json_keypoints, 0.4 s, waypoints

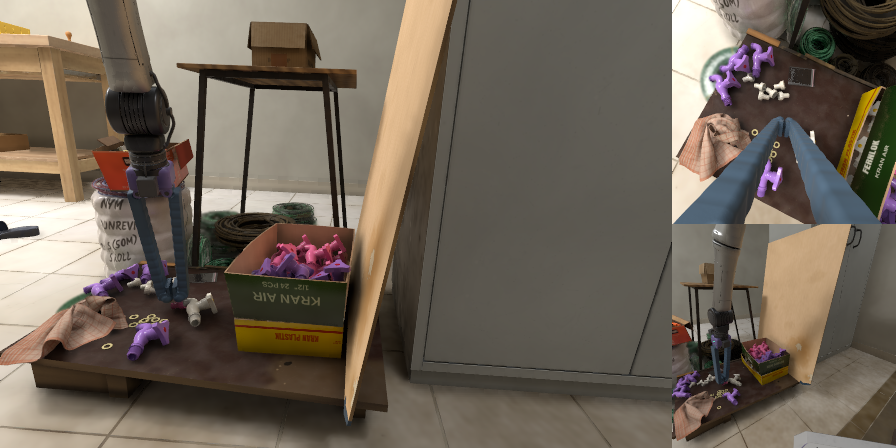R 752 -470 151, 18 -12 -98, -49 -87 2, 0. Camera -67 -225 560, 71 -65 -29, -67 -74 4
{"arm": {"points": [730.4, -455.9, 267.8, 756.5, -461.5, 150.4, 746.8, -478.9, 150.7]}}

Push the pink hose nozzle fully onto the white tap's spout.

{"arm": {"points": [718.4, -450.2, 260.2, 744.2, -455.1, 142.7, 734.5, -472.6, 143.0]}}
